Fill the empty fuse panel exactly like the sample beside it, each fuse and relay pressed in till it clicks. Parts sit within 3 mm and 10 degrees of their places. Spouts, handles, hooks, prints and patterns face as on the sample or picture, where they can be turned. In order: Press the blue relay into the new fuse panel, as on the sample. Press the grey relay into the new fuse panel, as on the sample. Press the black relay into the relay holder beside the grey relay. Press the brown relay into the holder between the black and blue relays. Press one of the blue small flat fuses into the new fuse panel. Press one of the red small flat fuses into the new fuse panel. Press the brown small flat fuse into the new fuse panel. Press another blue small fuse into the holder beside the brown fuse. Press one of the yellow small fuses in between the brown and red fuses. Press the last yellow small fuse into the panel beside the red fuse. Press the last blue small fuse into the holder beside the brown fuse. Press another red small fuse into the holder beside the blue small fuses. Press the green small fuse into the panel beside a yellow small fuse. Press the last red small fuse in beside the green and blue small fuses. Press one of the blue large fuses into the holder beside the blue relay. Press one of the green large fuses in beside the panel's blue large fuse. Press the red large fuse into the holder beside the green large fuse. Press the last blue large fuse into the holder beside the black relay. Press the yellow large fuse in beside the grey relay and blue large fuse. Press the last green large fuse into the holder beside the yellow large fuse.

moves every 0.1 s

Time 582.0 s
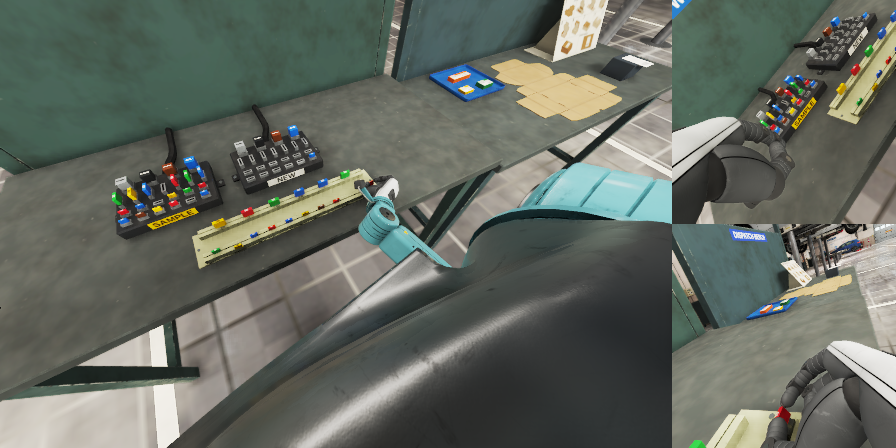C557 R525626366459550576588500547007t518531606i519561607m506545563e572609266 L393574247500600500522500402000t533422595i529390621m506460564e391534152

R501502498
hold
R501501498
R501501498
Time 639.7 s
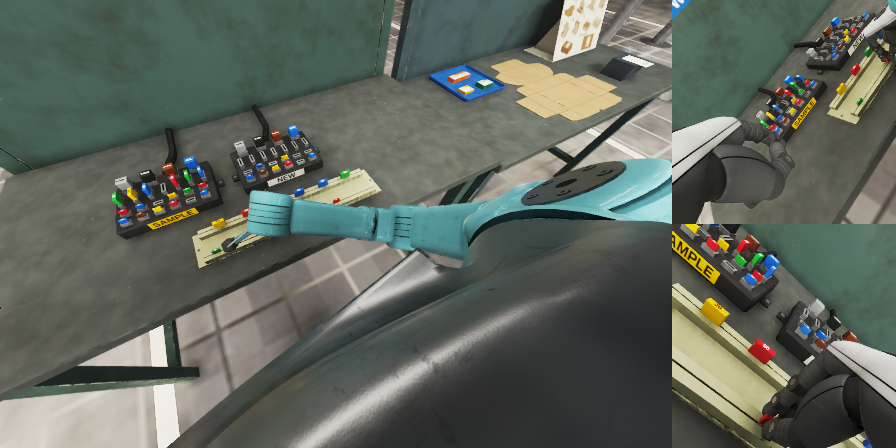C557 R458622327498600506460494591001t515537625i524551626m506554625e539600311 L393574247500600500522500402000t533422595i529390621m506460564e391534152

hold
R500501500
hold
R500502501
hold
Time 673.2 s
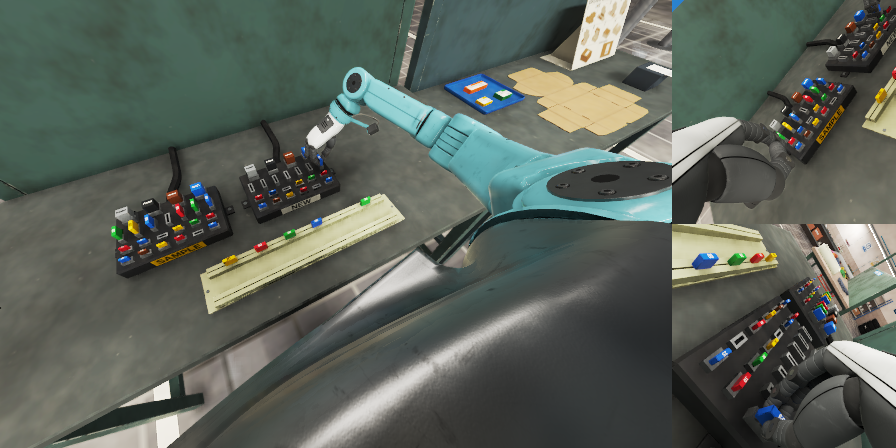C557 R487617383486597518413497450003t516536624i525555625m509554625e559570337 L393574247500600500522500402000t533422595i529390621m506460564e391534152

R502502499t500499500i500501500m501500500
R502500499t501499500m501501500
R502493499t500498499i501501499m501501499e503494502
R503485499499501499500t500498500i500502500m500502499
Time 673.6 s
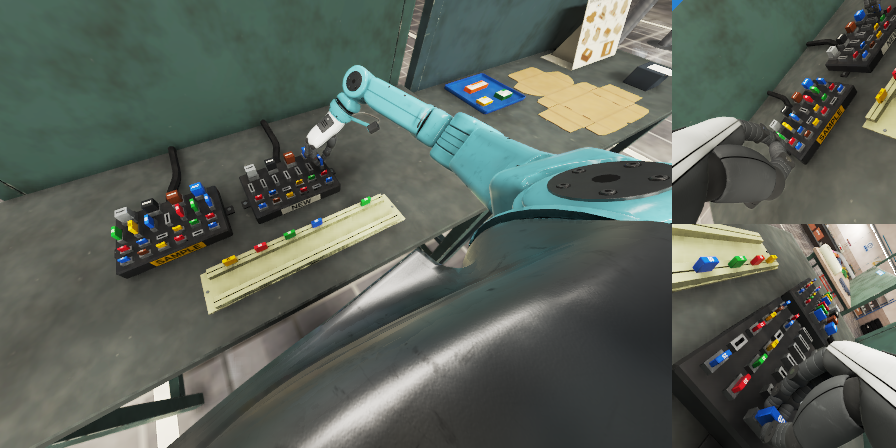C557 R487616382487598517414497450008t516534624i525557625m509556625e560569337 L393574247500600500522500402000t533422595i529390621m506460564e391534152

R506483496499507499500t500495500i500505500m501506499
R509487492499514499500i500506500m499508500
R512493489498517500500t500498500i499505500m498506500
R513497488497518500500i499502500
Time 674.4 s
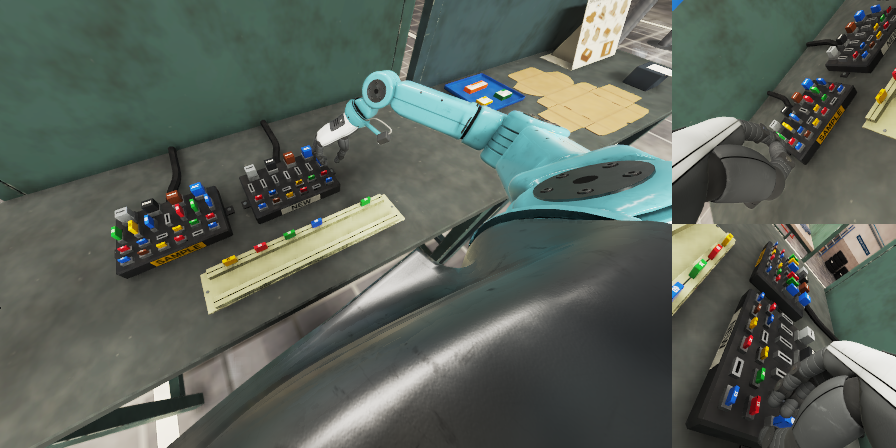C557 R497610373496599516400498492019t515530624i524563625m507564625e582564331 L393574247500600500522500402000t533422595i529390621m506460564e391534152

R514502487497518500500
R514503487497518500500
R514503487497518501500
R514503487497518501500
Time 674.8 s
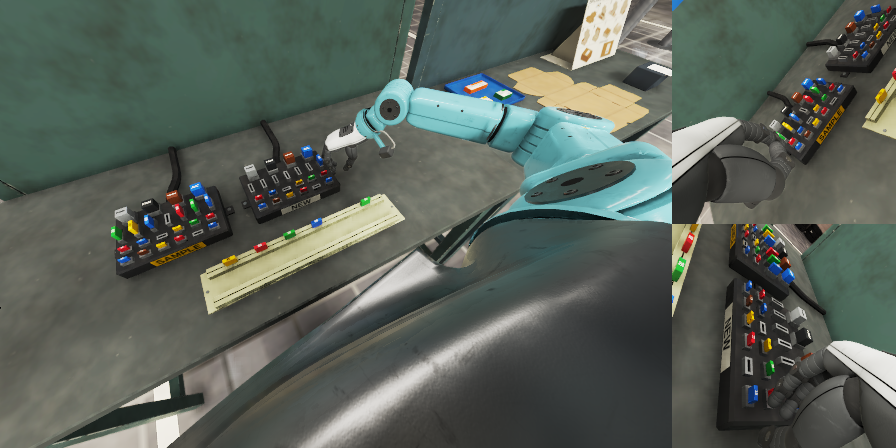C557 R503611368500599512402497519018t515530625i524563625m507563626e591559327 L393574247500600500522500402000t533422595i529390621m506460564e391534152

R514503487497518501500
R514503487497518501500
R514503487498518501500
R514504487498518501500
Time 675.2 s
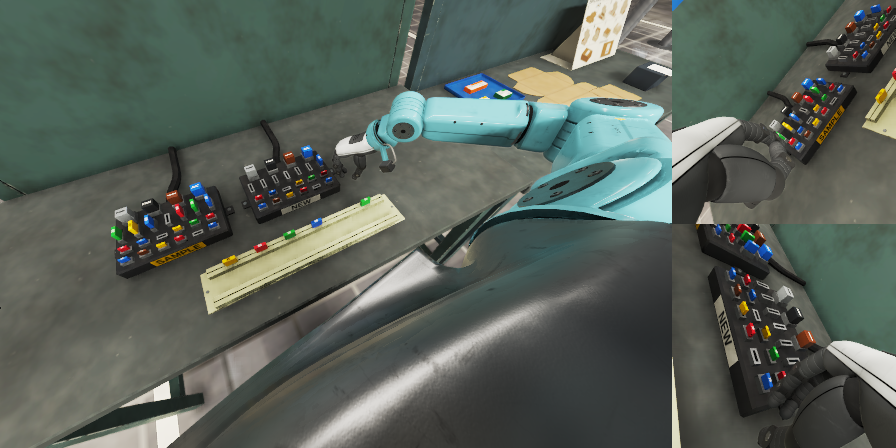C557 R510612362501600509410497544018t515530625i524563625m507563626e598553324 L393574247500600500522500402000t533422595i529390621m506460564e391534152

R514504487497519501500
R514504487497519501500
R514504487498518502500
R514505488498518502500
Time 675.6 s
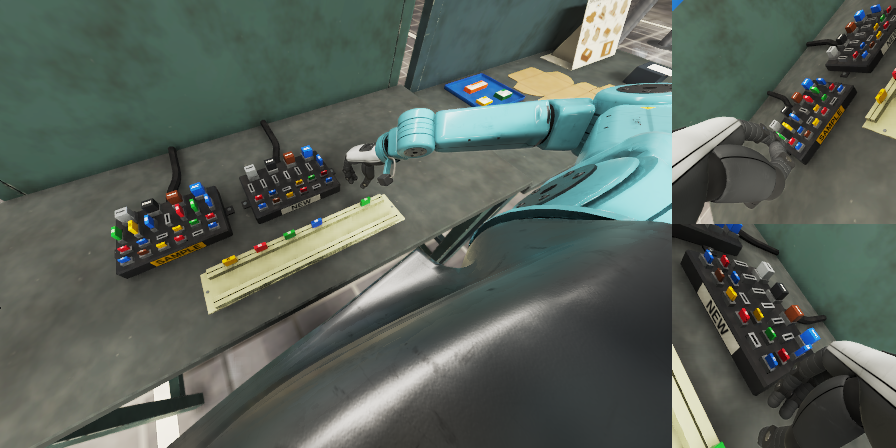C557 R516614356501600505426497567018t515530625i524563625m507563626e602547321 L393574247500600500522500402000t533422595i529390621m506460564e391534152

R513506488498519502500
R513506488498518502500
R512507490499516502500
R509507492499514501500
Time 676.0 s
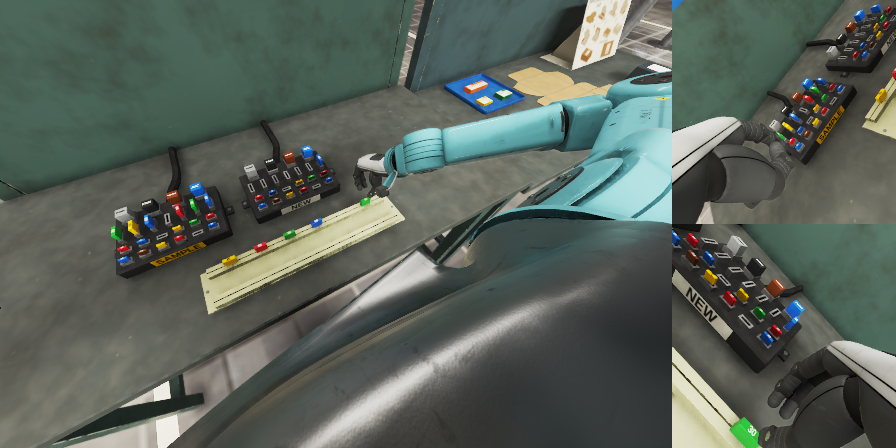C557 R521617351499600503446497584018t515530625i524563625m507563626e604544320 L393574247500600500522500402000t533422595i529390621m506460564e391534152

R505505495499508501500
hold
hold
hold
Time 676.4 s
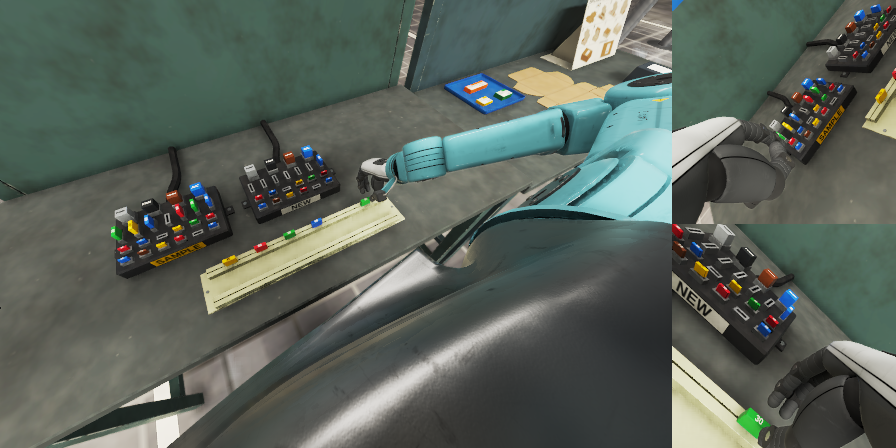C557 R522618350498600502452497588018t515530625i524563625m507563626e604544320 L393574247500600500522500402000t533422595i529390621m506460564e391534152

R497503499500500499500
R494506497
R495509496500501499500
R497510497t500504500i500498501m500497500
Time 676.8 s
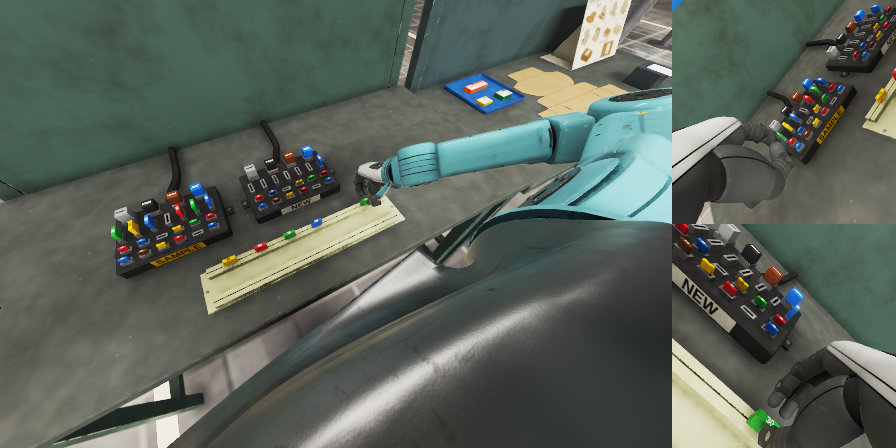C557 R521621349500600502453498588018t515530625i524563625m507563626e603549320 L393574247500600500522500402000t533422595i529390621m506460564e391534152

R499509499t500506500i500496501m500495500
R500506500t500506500i500495500m500494500
R500503500t500506500i499492500m500494500
Rt500506500i499493500m500494500
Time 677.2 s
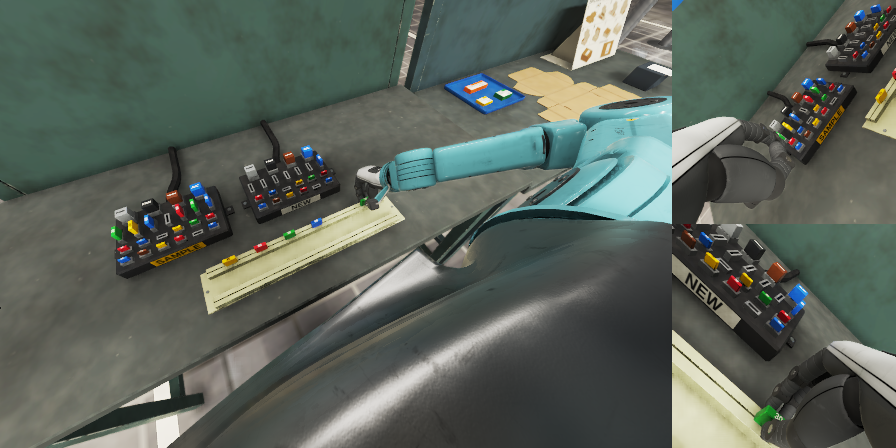C557 R520623349500600502452498588007t515536625i524557626m507557626e602552320 L393574247500600500522500402000t533422595i529390621m506460564e391534152

Rt500501499i500493499m500500499
Rt500507497i500496498m500497498
Rt501515495i499494497m499494497
R500499500t502521492i497492496m499491496
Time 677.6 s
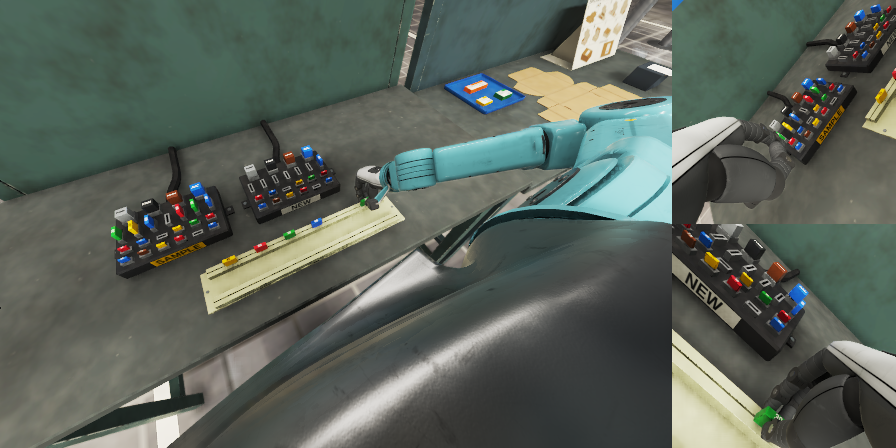C557 R520623349500600502453498588005t515536625i525555626m506556625e602552320 L393574247500600500522500402000t533422595i529390621m506460564e391534152

R500492500500499500500t502521492i497491496m499491496
R499484501500497500500
R496481503500491500500
R491482506500485500500
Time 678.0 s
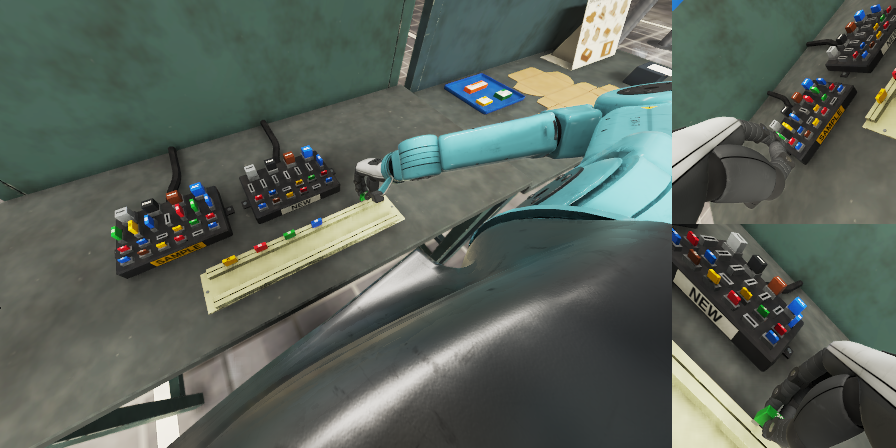C557 R519617349500600502444498583004t515537624i524556626m506556625e603547320 L393574247500600500522500402000t533422595i529390621m506460564e391534152

R487485510500482500500
R485488512500481501500
R484491512500481501500
R483492513500482500500
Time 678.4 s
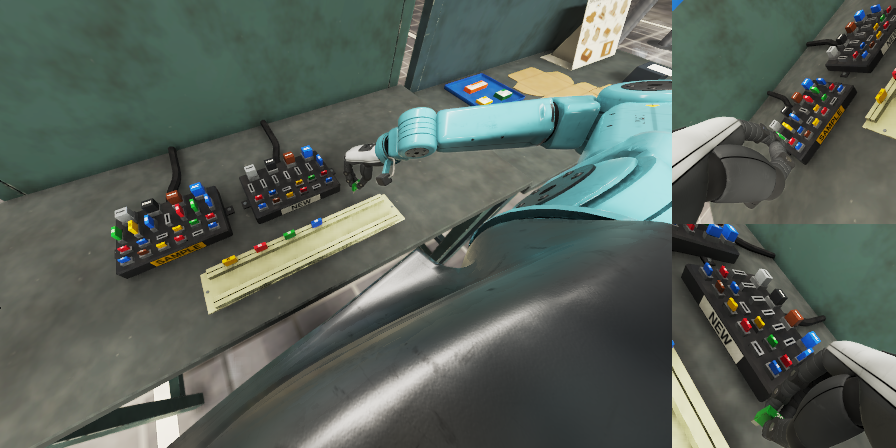C557 R513612354498600502424498565004t515537624i524556626m506556625e602547321 L393574247500600500522500402000t533422595i529390621m506460564e391534152

R482493513500482500500
R482494513500482501500
R483496513500481501500e486514509
R483496513501481500500e484514510
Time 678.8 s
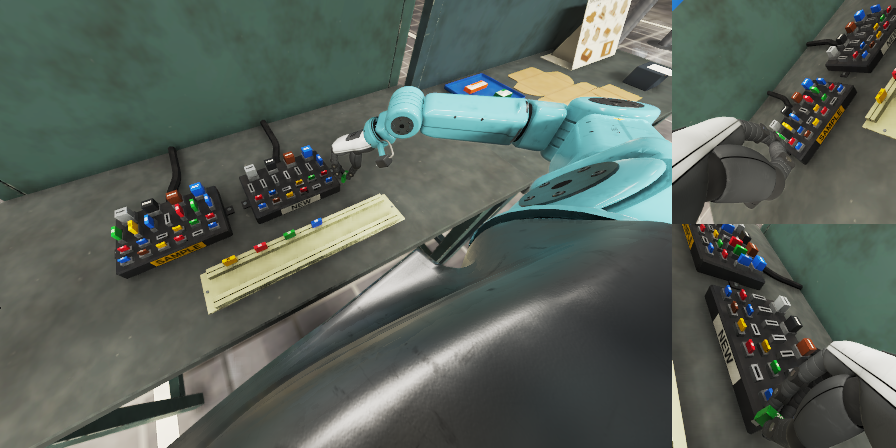C557 R505609360497600501409497542004t515537624i524556626m506556625e597554325 L393574247500600500522500402000t533422595i529390621m506460564e391534152

R482496513501482500500
R482497513500482500500
R482498513500481500500
R482498514501481501500
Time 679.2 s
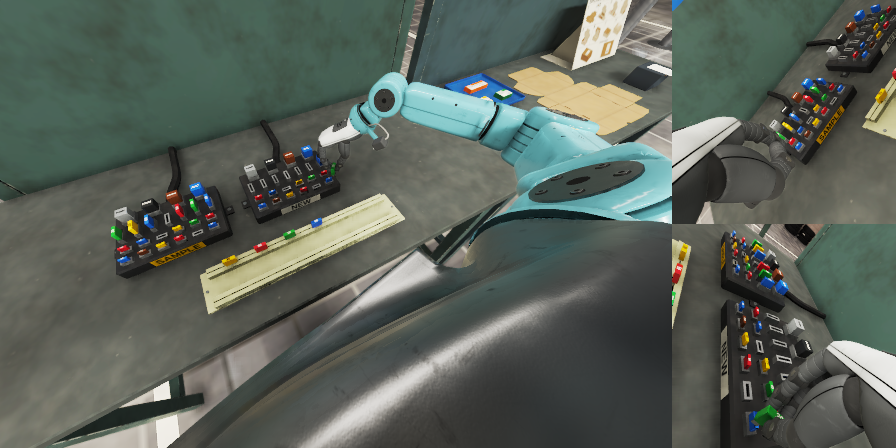C557 R498608365497600500402497519004t515537624i524556626m506556625e587561329 L393574247500600500522500402000t533422595i529390621m506460564e391534152

R482499514501482501500
R482499513501482500500
R482499513500482500500
R482500514500482500500
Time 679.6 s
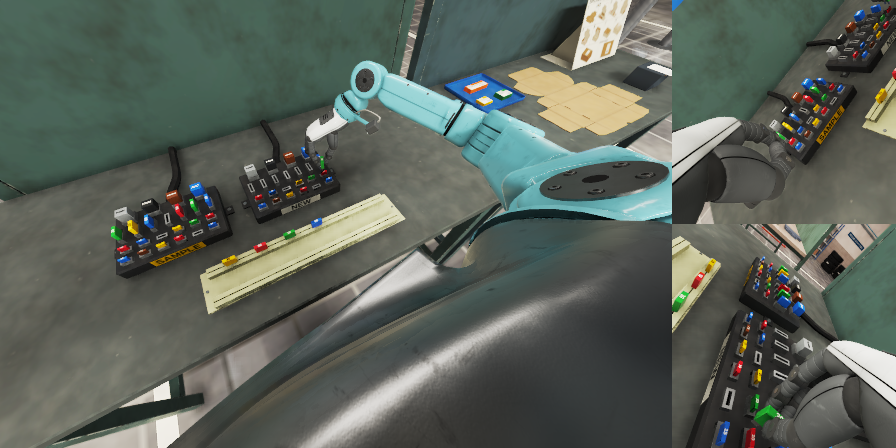C557 R489608371496600499401496488004t515537624i524556626m506556625e573566334 L393574247500600500522500402000t533422595i529390621m506460564e391534152

R482501514501481500500
R482502513501481500500
R482504513500482500500
R483506512500483500500
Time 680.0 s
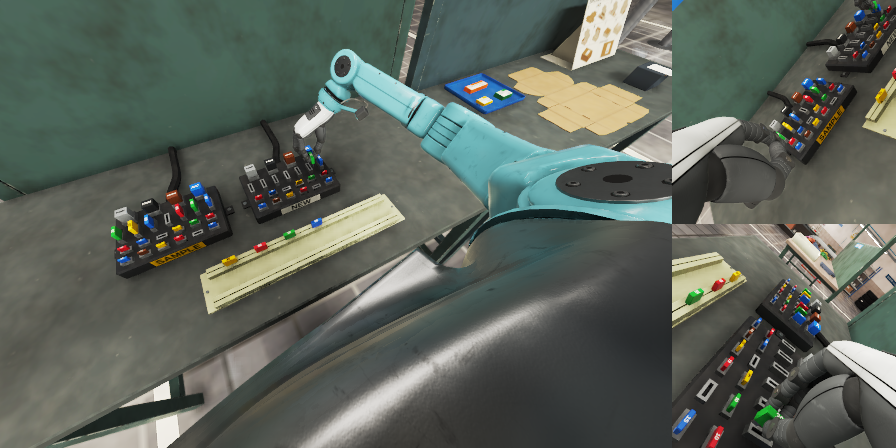C557 R481609377496600498408495461004t515537624i524556626m506556625e554566339 L393574247500600500522500402000t533422595i529390621m506460564e391534152

R489509508501487500500
R495511504501493500500
R499508502500497500500
hold
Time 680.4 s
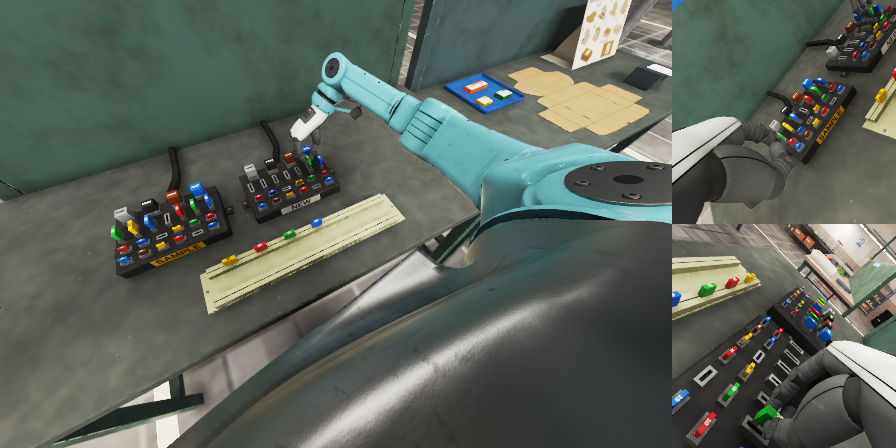C557 R479612378496600498412495452004t515537624i524556626m506556625e544565339 L393574247500600500522500402000t533422595i529390621m506460564e391534152

hold
hold
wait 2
R501500500
hold
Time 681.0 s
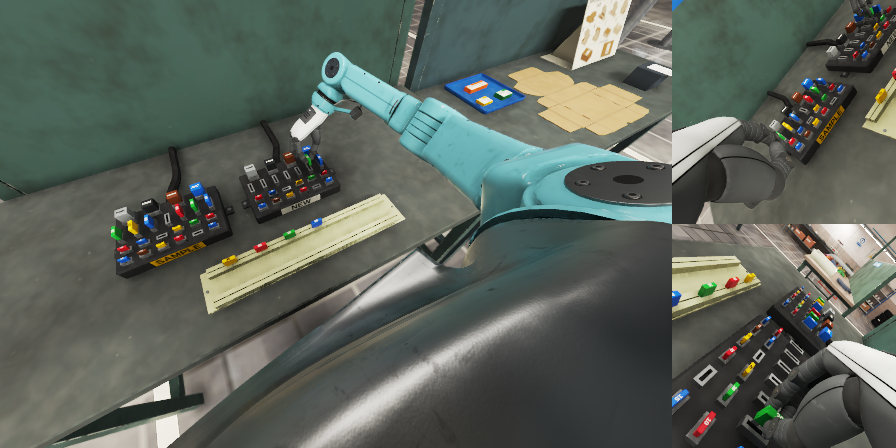C557 R479612378496600498412495452004t515537624i524556626m506556625e544565339 L393574247500600500522500402000t533422595i529390621m506460564e391534152

R501500500
hold
hold
R499500500501501500500
R499501499
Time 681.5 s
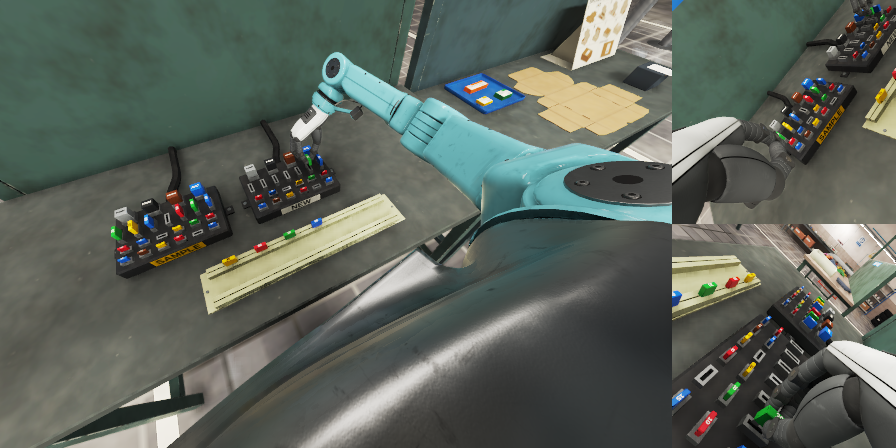C557 R479612379496600498412495453004t515537624i524556626m506556625e545565339 L393574247500600500522500402000t533422595i529390621m506460564e391534152

R500502499501500500500
R500504500
R500506500
R500506500
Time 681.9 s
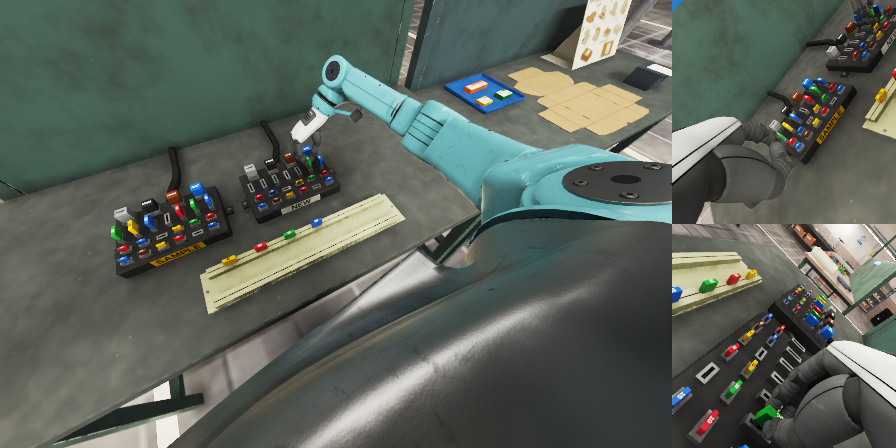C557 R479614378496600499412496453004t515538624i524556626m506556625e545566339 L393574247500600500522500402000t533422595i529390621m506460564e391534152

R501504500
hold
hold
R501508500t503522491i498488495m499489494
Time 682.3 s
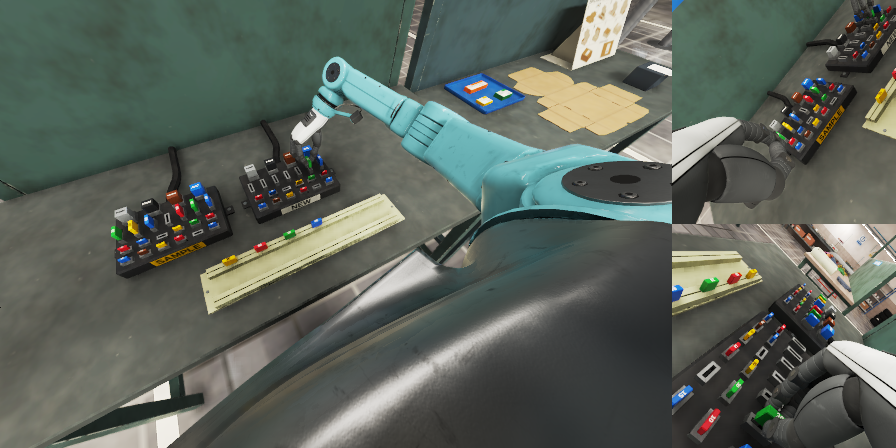C557 R479614378495600499412496453004t515538624i524556626m506556625e545566339 L393574247500600500522500402000t533422595i529390621m506460564e391534152

R501513499t504531485i497484493m499484491
R502515499t504533484i496483493m499484491
R502517499
R502515499t504533484
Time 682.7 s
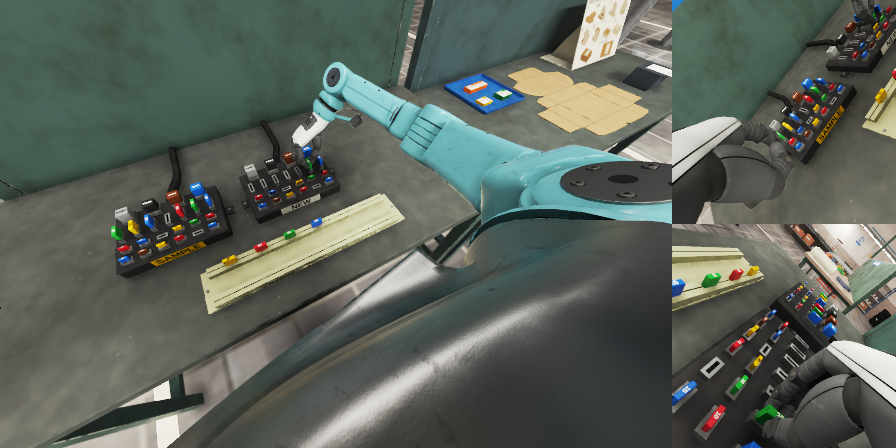C557 R479617379495600500412495453003t515538624i524555625m508555624e545567339 L393574247500600500522500402000t533422595i529390621m506460564e391534152

hold
hold
R502508500t503526489i498487495m498488495
R502504499t501509497i499496498m499496498
R502502499t500499500i499500500m500500499
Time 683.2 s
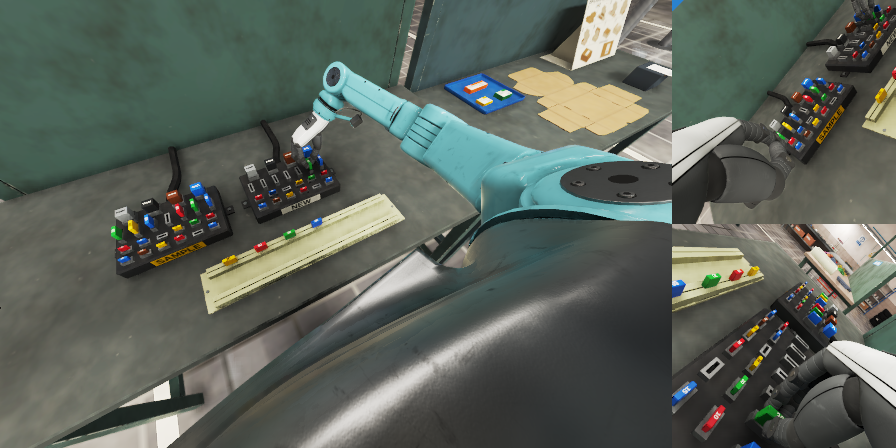C557 R479616378495600499412495453004t515537624i524555626m508556625e545567339 L393574247500600500522500402000t533422595i529390621m506460564e391534152

R502500499t500499500i499501500m500501500
R502493499t500498500i500501500m500501500
R501486499500502499500t500498500i500502500m500502500
R497485492501507500500t500495499i500506499m500505499
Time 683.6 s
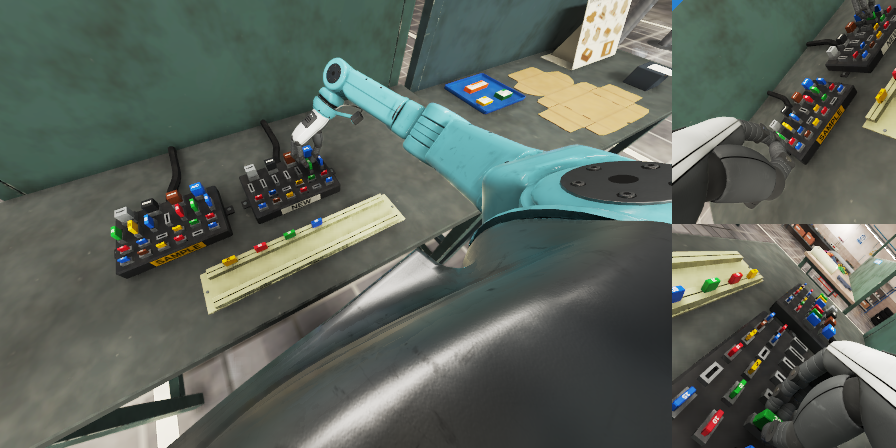C557 R480614378496600499412496453008t515535625i524558626m508559625e546566339 L393574247500600500522500402000t533422595i529390621m506460564e391534152

R494490483502513500500t500495500m499506500e529505497
R492496476501517501500m499504500
R491499474501518501500
R490501473502518501500m499500500
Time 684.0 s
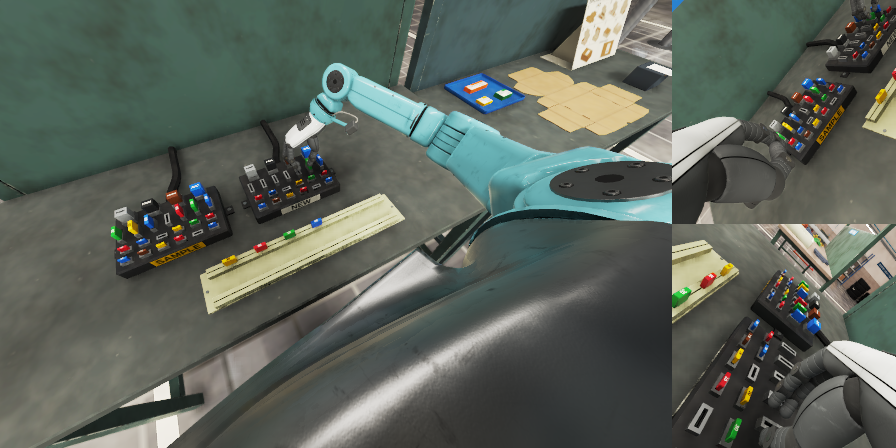C557 R476611369496600503403497475019t514530624i523563625m507564625e559569337 L393574247500600500522500402000t533422595i529390621m506460564e391534152

R489501473502518501500t501500500
R490501472501518500500
R490502473501518500500
R490503473501518500500
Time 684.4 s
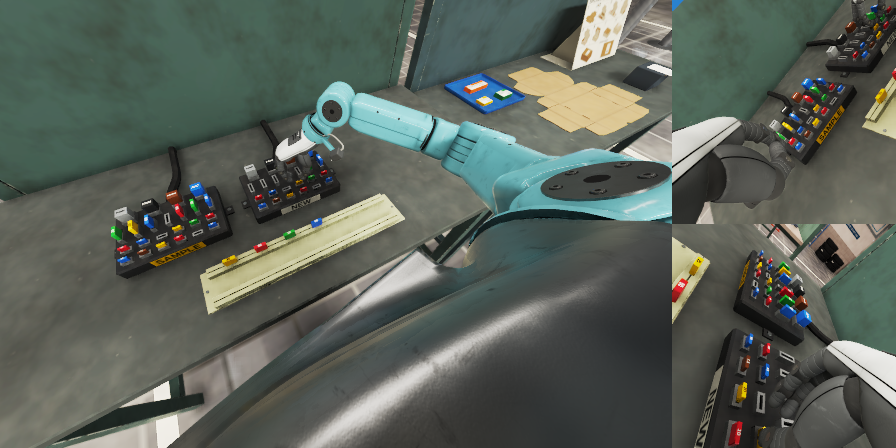C557 R472611358497600507400497501019t515530624i524563625m506564625e565571334 L393574247500600500522500402000t533422595i529390621m506460564e391534152

R489503473501518500500
R489503473501518500500
R490504473502518500500
R490503474502518499500
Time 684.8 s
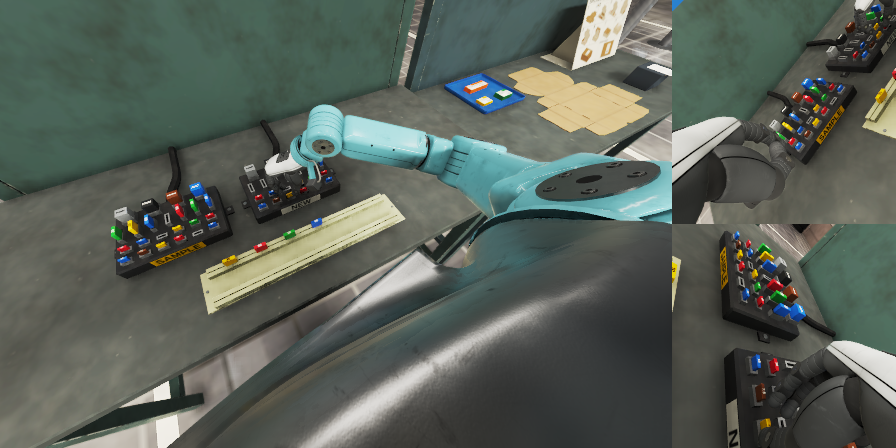C557 R468613346500600510404497527019t515530624i524563625m506564625e563577332 L393574247500600500522500402000t533422595i529390621m506460564e391534152

R490503474501519499500
R489504474501519499500
R489504474502518499500
R489504474502518499500
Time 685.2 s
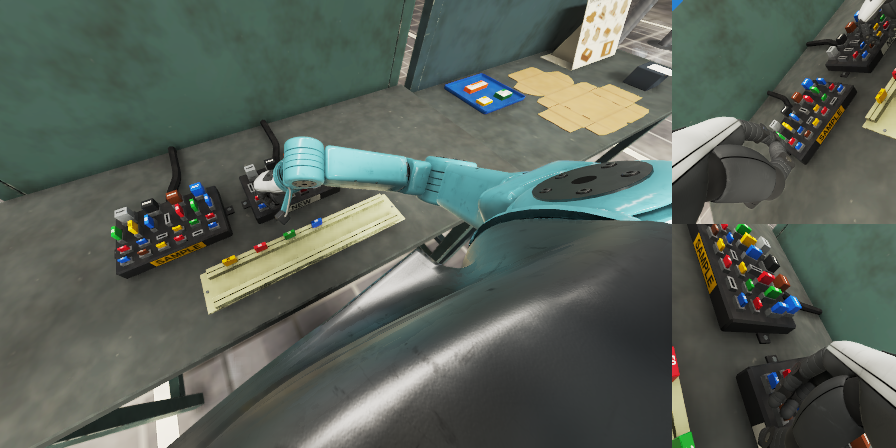C557 R464614334504599512415497553019t515530624i524563625m506564625e553585328 L393574247500600500522500402000t533422595i529390621m506460564e391534152

R490504474502518499500
R490504474501518499500e466513486
R489504474501518498500e465511485
R489504474501518498500
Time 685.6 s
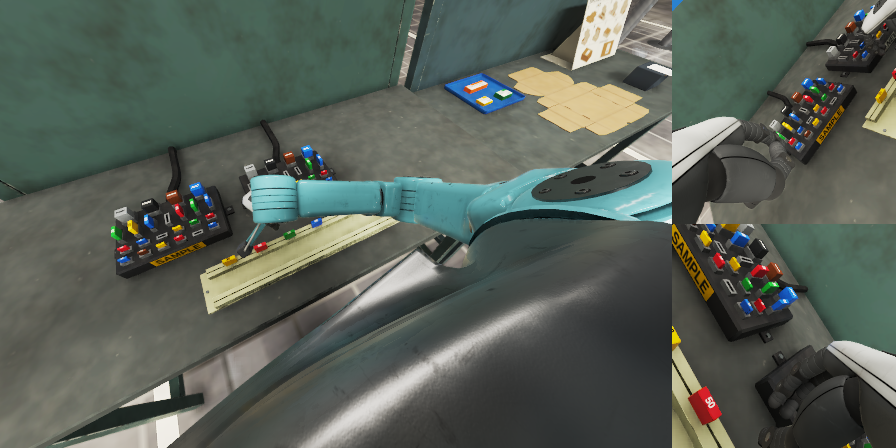C557 R459616323509599512433497574019t515530624i523563625m506564625e538591321 L393574247500600500522500402000t533422595i529390621m506460564e391534152

R490504474501517498500
R491504478501514498500e471503487
R493503483501511499500e475480511
R497501492501506499500e485476519
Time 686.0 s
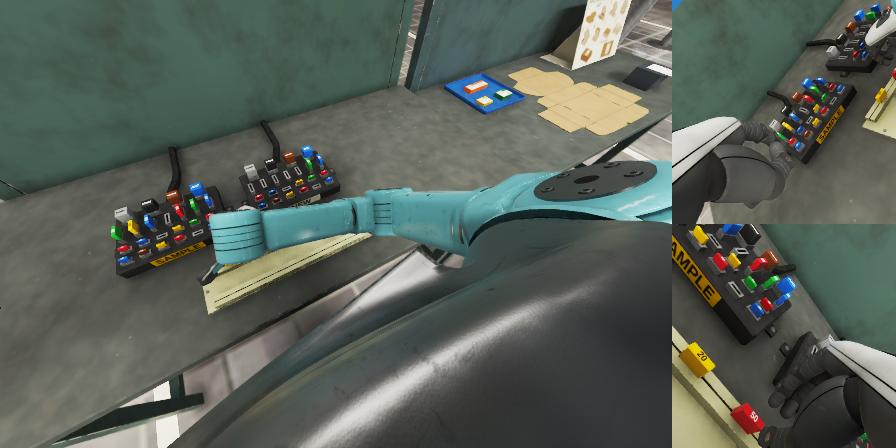C557 R456618313513599511450497586019t515530624i524563625m506564625e525590318 L393574247500600500522500402000t533422595i529390621m506460564e391534152

Re495488511
R501501500499500500500
R500500500
R499500500
